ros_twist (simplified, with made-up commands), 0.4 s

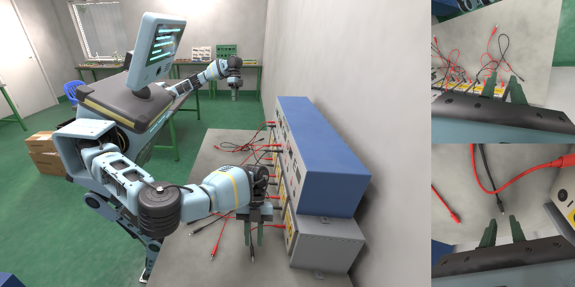R 578 -332 855, 3 -51 -86, 100 6 0, 28. L 475 423 1070, 5 -34 -94, 38 88 -30, 28. Base. Camera 529 -728 1444, -13 85 -51, 99 14 -3

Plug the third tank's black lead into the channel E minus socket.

right_twist: {linear: {x: -0.002, y: -0.003, z: -0.080}, angular: {x: -0.01, y: 0.00, z: 0.02}}
right_gripper: {position: 0.028}
left_twist: {linear: {x: 0.000, y: 0.000, z: 0.000}, angular: {x: 0.00, y: 0.00, z: 0.00}}
left_gripper: {position: 0.028}
cmd_vel: {linear: {x: 0.000, y: 0.000}, angular: {z: 0.000}}
